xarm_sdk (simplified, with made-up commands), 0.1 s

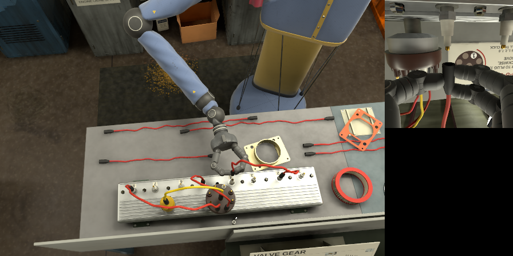R 839 -87 159, 83 55 -1, -55 83 7, 9, tips 0 -17 157, 15 15 159, -15 14 159. Base. Camera 1197 -87 1350, -38 -17 -91, -35 94 -3
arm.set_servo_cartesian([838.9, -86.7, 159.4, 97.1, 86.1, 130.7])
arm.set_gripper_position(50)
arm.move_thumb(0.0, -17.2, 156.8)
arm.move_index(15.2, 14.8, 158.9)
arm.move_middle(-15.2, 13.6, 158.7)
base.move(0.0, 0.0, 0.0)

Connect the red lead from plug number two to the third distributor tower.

arm.set_servo_cartesian([853.3, -77.5, 156.9, 99.6, 86.1, 133.0])
arm.set_gripper_position(0)
arm.move_thumb(0.0, 3.6, 143.5)
arm.move_index(15.2, -3.9, 148.6)
arm.move_middle(-15.2, -5.1, 148.3)
base.move(0.0, -0.1, 0.0)
